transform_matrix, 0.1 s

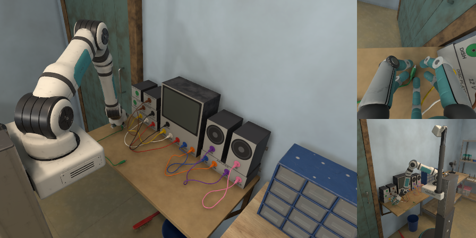R 539 393 59, 46 54 -70, 60 -77 -21, 36, tips 0 -26 146, 24 -8 146, 15 21 146, -15 21 147, -25 -8 146. Base. Camera -96 -623 853, 63 55 -55, 69 -72 7
matrix: 0.659 0.597 0.456 0.539 0.324 -0.774 0.545 0.393 0.678 -0.211 -0.704 0.059; gripper: 0.036; thumb: 0.000 -0.026 0.146; index: 0.024 -0.008 0.146; middle: 0.015 0.021 0.146; ring: -0.015 0.021 0.147; little: -0.025 -0.008 0.146
base: 0.000 0.000 0.000

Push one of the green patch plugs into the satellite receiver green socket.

matrix: 0.662 0.589 0.463 0.544 0.310 -0.778 0.547 0.394 0.682 -0.219 -0.698 0.056; thumb: 0.000 -0.025 0.147
